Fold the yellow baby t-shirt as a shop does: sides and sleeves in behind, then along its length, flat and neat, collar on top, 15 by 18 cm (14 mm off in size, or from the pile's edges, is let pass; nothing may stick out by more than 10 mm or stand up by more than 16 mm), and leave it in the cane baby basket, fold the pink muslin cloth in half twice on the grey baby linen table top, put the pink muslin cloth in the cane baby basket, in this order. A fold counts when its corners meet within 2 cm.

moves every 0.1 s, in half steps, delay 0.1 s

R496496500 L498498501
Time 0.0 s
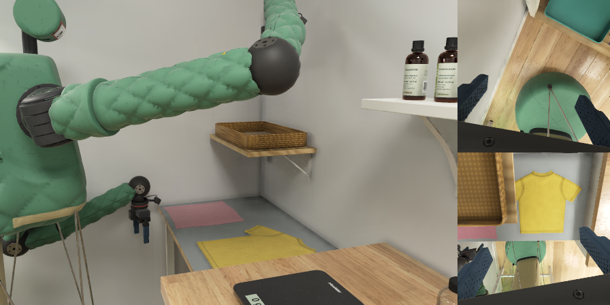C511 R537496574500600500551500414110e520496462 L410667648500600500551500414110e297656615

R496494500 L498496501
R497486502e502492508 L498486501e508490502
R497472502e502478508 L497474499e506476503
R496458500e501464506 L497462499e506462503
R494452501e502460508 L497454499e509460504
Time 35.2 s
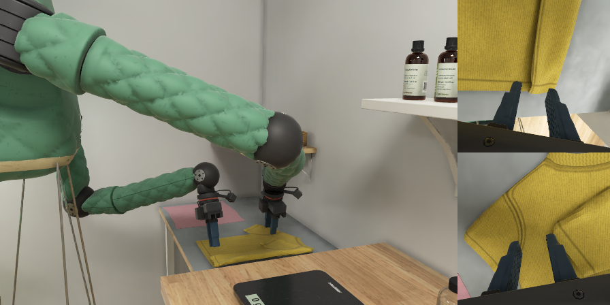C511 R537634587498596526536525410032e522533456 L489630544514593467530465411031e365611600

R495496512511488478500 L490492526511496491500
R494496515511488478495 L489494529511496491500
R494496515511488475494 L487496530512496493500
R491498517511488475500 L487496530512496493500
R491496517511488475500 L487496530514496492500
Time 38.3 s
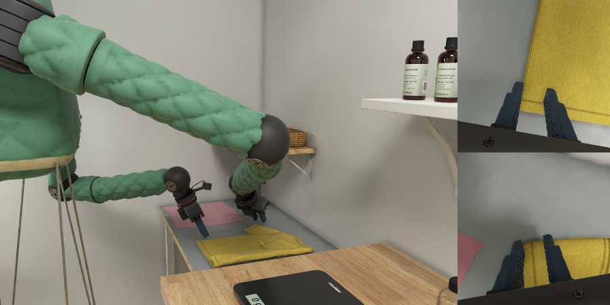C511 R530635615535578552583500445025e518536472 L480634577540591513531500405027e344603620

R499506498 L501510497
R499506498 L500512496
R499508498 L500512496
R497508499 L501510497
R497506499 L501510497
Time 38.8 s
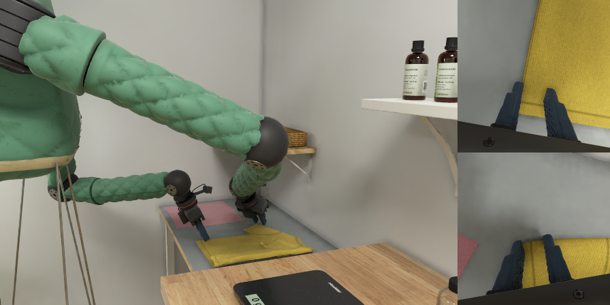C511 R530637615535578552583500445025e517537473 L481637577540591514531500405027e344603620

R500504500 L499508498
hold
hold
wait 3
R500496496
hold
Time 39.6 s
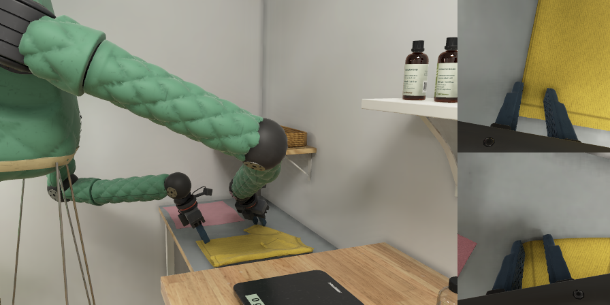C511 R530638615535578552583500445025e517538474 L481639577540591513531500405027e344604619

hold
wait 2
R499500498 L498500497
R499502498 L498502497
R499504498 L498504497
R499502498 L499504498
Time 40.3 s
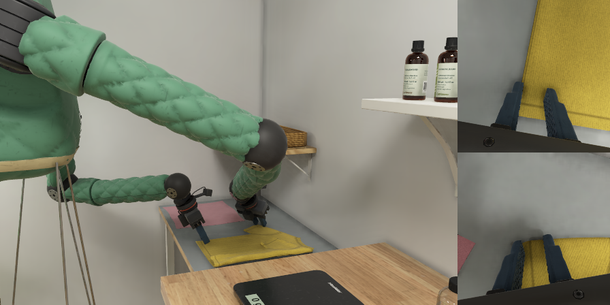C511 R531639615535578552583500445025e517538474 L481640577540591513531500405027e344604619

R499502498 L499504498
R499504498
hold
R499502498
hold
R499502498500500500496 L498502497500500500495
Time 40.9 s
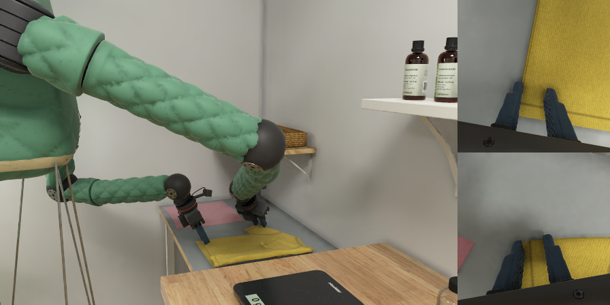C511 R531639615535578552583500445025e516539474 L481640577541590513531500405027e344604619

R500502496 L500502496
R502502495500500500490 L499502494501500502494
R503502496500500500496 L501502493
R503502496500500500497 L501502493501500502497
R503502494
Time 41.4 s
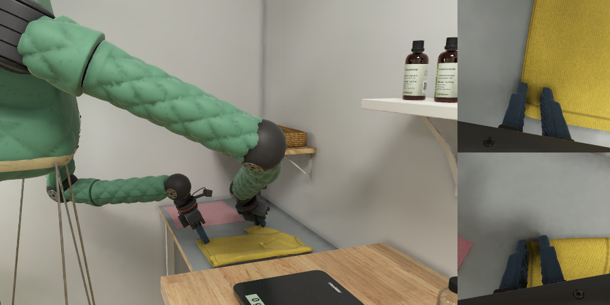C511 R531639615535578553583500445015e516539474 L481640576540591513531500405018e344604619

R503502494500500500493 L500502496500500500496
L501502493
R502502495 L501502493500500500497
R502502495498500501497 L501502493
R503502494 L500502496500500500497
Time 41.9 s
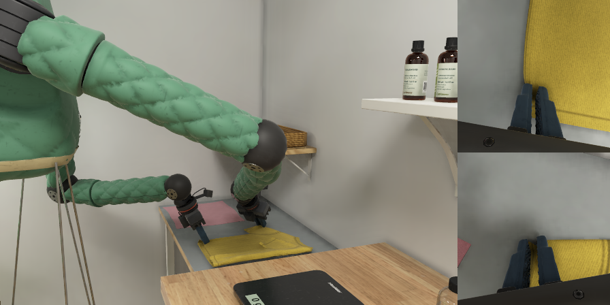C511 R532639614535577553583500445010e517539473 L482640575540591513531500405006e345604618

R503502496500500500497 L500502496
R503502494 L500502496
L501502493
R503502496
R501502497 L500502496
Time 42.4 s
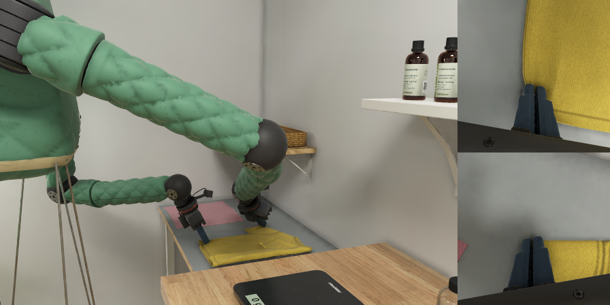C511 R533639614535577553583501445002e517539472 L482640574541590513531500405002e345605617

hold
hold
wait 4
R500494496503500501500 L499500498503500501500
R501486493506500503500 L499498498505500502500
R501478490509500504500 L500496496506500503500
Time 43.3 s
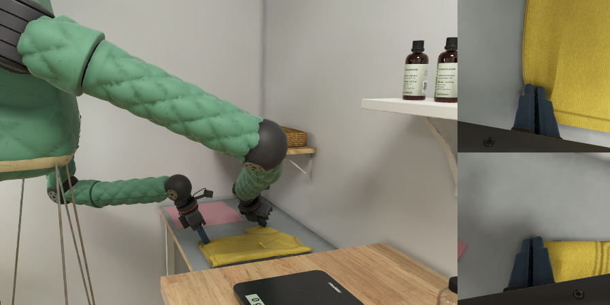C511 R533639613534577554583501445002e517539472 L482640574540590514531501405002e345605617

R501474486512500505500 L500492496506500503500
R504472482515502506500 L500490496506500503500
R504472482515502506500 L500490496507500501500
R504472479513504507500 L501490493508500502500
R503472480513502507500 L501492493508500502500
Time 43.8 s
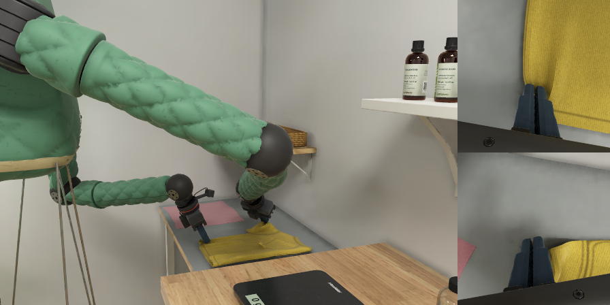C511 R535633610531573561582511445002e518539462 L482639573538590519531507405002e348605616

R507472475513504507500 L502490495508500502500
R506472474511504508500 L499492494508500502500
R508470470509504508500 L501490493509500504500
R508470470509504508500 L501490493511500503500
R511472466507506508500 L501490493511500503500
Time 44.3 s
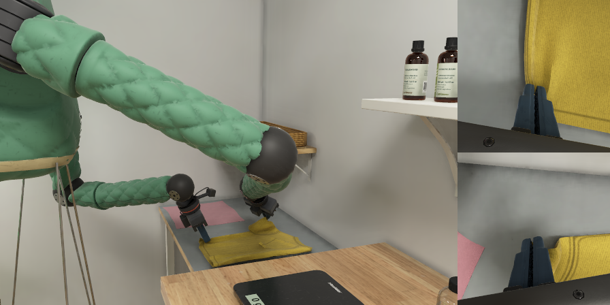C511 R536626604529568567579522443002e518540451 L483637572536590526531515406002e351606614

R510472465502506508500 L501490493511500503500
R512472461500508509500 L501490490511500503500
R513474458500508509500 L501490490511500503500
R513480454499508510500 L501492490512500505500
R514480451497510511500 L501492490512500505500
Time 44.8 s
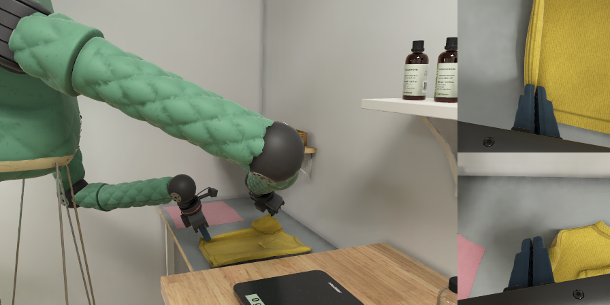C511 R540620594528569567574529439002e520536441 L483635570534588534530524408002e356607613

R514492451496512514500 L501494490511498503500
R515504450494514515500 L501498490511498503500
R513512454495514516500 L501500490511500503500
R512516456495514516500 L502500492511500503500
R511520459494514517500e507482496 L501500493509500504500
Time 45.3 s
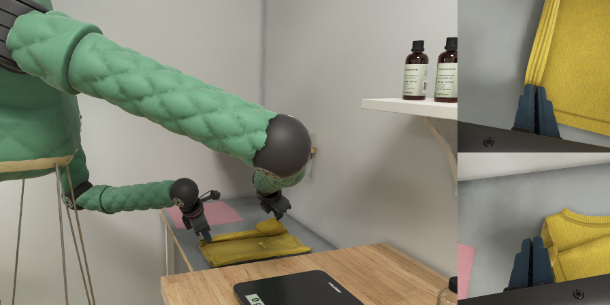C511 R544620582526575561562536430002e521532432 L484634568531585543530534411002e361608610

R509520463492516518500e508482502 L501502493509500504500
R508518470493516520500e506488506 L500502496511500503500
R507520471493516520500 L499502494511500503500
R509520472493514520500 L499500494509500504500
R506522474493514520500 L500502496509500504500
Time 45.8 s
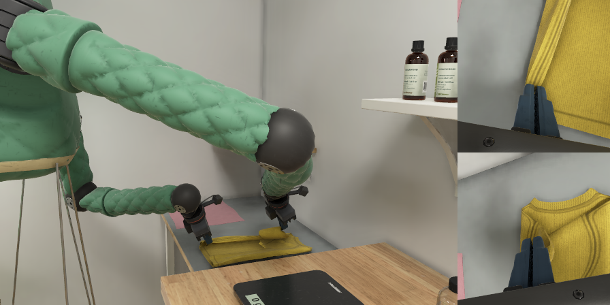C511 R547626573520582553545540420002e522529429 L484635566528582551529543415002e365609608

R505520476493516520500 L500502496508500502500
R504522479493516520500 L500502496508500502500
R504520482493514520500 L498502497508500502500
R502520483495514519500 L499502498508500502500e521498500
R503520485495512516500 L499502498506500503500
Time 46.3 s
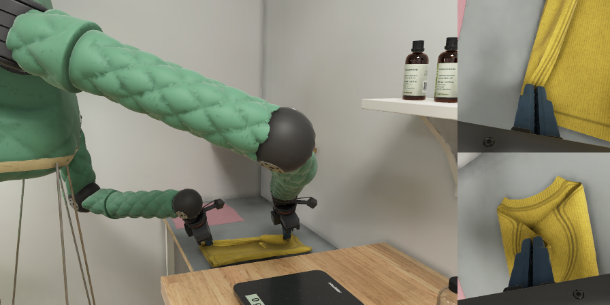C511 R549632567511588546526542413002e522529430 L485637565526578557527550418002e368609606

R502520487495512516500 L499502498505500502500
R502518492494510515500 L499502498505500502500
R500514496495510512500 L497502499505500502500
R496508497498506508500
hold
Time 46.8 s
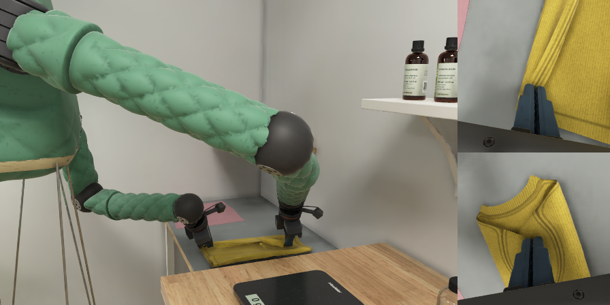C511 R550638565504591542512541410002e521530432 L485638564525576560526555421002e371609606

R497498499
hold
L498498501
hold
R497498502 L499498503
hold
R497498502
R497498502 L497498502
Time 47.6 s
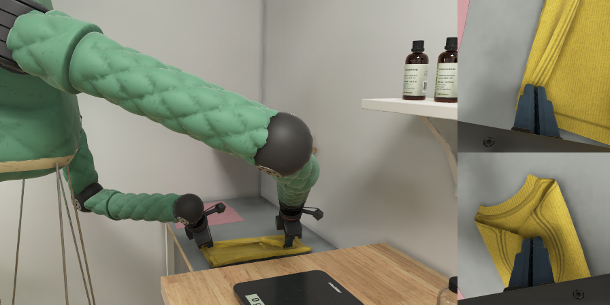C511 R550638565503591542512542410002e521531432 L485638565525576560526555421002e371609606

hold
hold
hold
R493484516499500498500 L500496500
R487472530496500497500 L499494498
R485466538 L499492498
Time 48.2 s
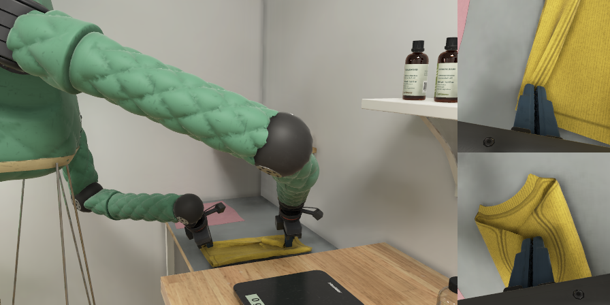C511 R549638566504591542512541410002e521531432 L485638565525576560526555421002e371609606

R486470536495500498500 L497492499
R486472533 L499492498
R489476529497500499500 L498494497
R490480524497500499500 L500496496
R491482521 L500496496
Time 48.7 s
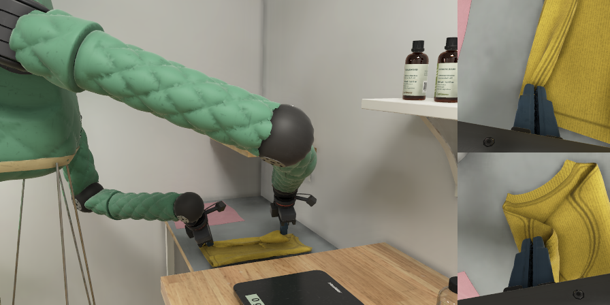C511 R546631575505592539512538409002e523528439 L485636564525576560526555421002e371609606

R493486516
R494488510499502498500 L498496497
R497492506 L500496496
L500496496
L500498496
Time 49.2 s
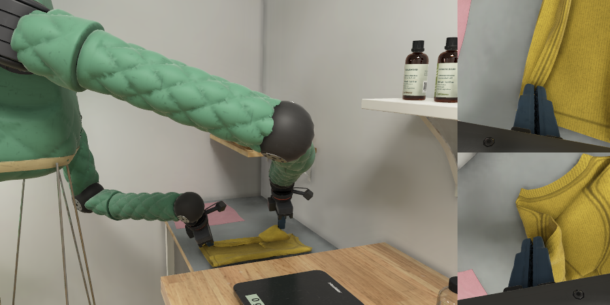C511 R545628579506592538512537408002e524527443 L486636563525576560526555421002e372609605

R499500498 L499498494
R500504496501502502500 L499500494
R499506494 L499500494
R501506493501504502500 L502500495503500501500
R501508490501504502500 L502500495
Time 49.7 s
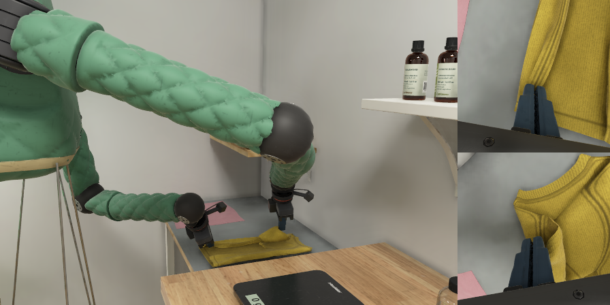C511 R546629578505592538511538408002e524527443 L486636562525576560526555421002e372609604

R504512486501504502500 L501500493
R503516485502504503500 L499500494
R504518482502504503500 L501500493503500501500
R504520479502504503500 L501502493
R507522475504506503500 L501502493503500501500
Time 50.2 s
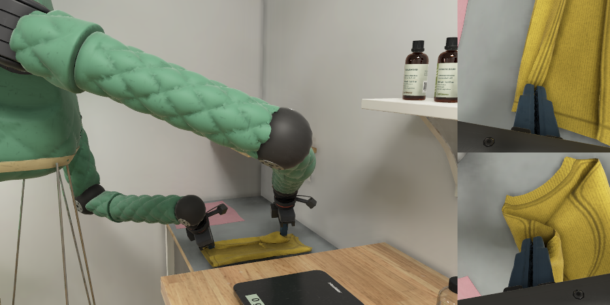C511 R547633575504592539507539408002e523530440 L486637560524575562526556422002e374610602

R507522475504506503500 L501504493
R505514484
hold
hold
hold
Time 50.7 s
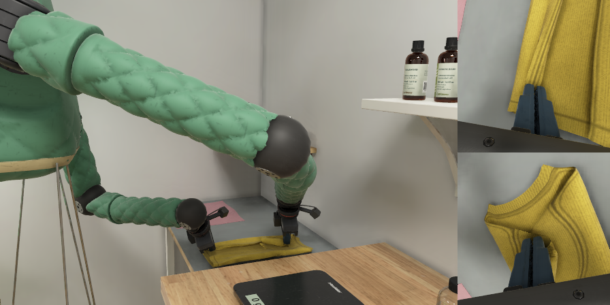C511 R549638570504591541503541409002e521533436 L487638559524574563526557422002e375610601

R495486507
R492476514502498499500
R490470519503496501500
R491470521504496500500e505490518
R491470521504496500500e505490518
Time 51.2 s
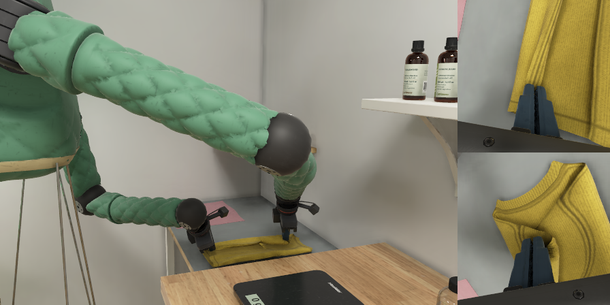C511 R548634572503591542505542409002e522531437 L487638559524574563526557422002e375610601

R491472521503496498500e503496517
R489474522503494498500
R488474523503494498500
R489476522503494498500
R489476525505494497500
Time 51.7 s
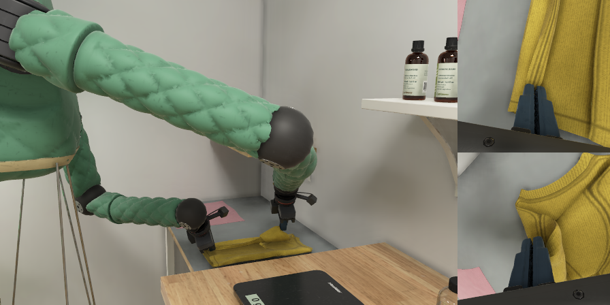C511 R546628578502589545509545411002e523529439 L487638559524574563526557422002e375610601

R488476527505492497500
R485476531506492494500
R485476534507490492500
R485478534507490492500
R486478533507490492500
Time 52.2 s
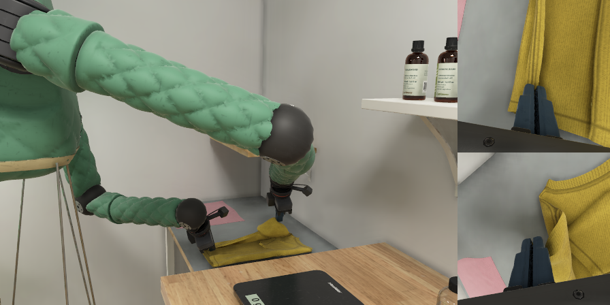C511 R543623585503587550517549414002e523528442 L487638559524574563526557422002e375610601

R487480530505490493500
R489484525506492494500
R489488518504494495500
R494494506
R499498498
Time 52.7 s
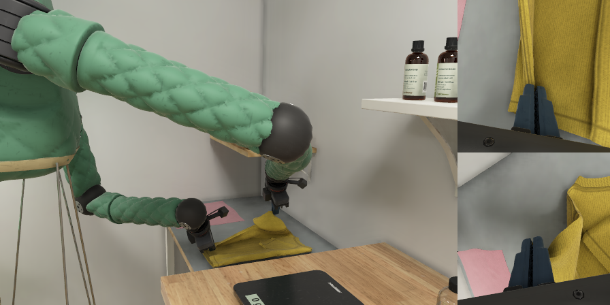C511 R541619592504584554526551418002e524528445 L487638559524574563526557422002e375610601

R503504489498502501500
R504510482497502502500
R507514475496502505500
R508516473496504505500
R508516473495504503500
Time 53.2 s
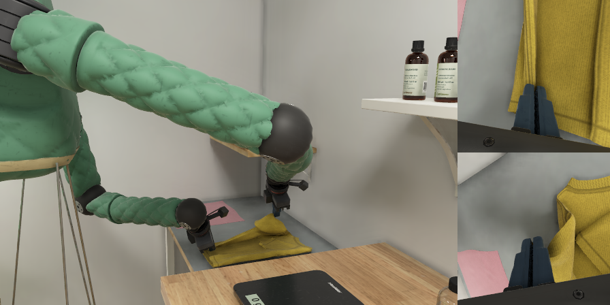C511 R542621589503585553525550417002e523528444 L487638559524574563526557422002e375610601

R508518473493504504500
R509518472493504504500
R508518473495504503500
R506518474497504502500
R505518476497504502500
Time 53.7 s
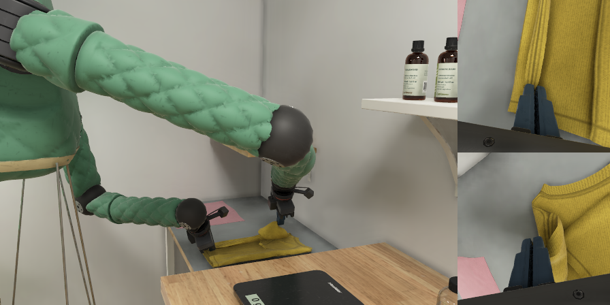C511 R545626582502587548520547414002e523529441 L487638559524574563526557422002e374610601

R506516478497504502500
R505516481496504500500
R507516480496504500500
R506518478496506500500
R506518478
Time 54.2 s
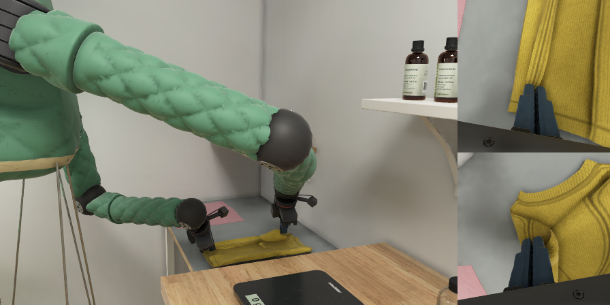C511 R547631576502589545517544412002e522530438 L487638559524574563526557422002e375610601

R506520478496504500500
R506518478496504500500
R505518481497506502500
R502512487498504501500
hold
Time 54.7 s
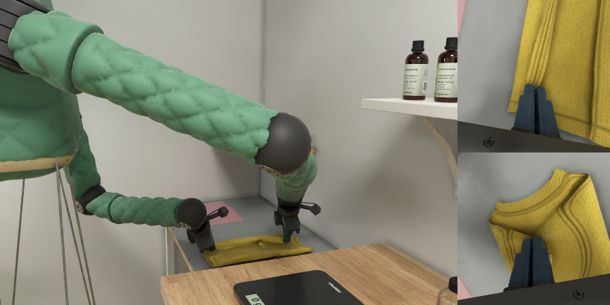C511 R549637571503590542512542410002e521532436 L487638559524574563526557422002e375610601

hold
hold
R497496499500500500514 L498496501500500500509
R497496499500500500519 L498496501500500500518
R497494499e502498512 L499494498
R497494499500500500516 L498496497500500500506
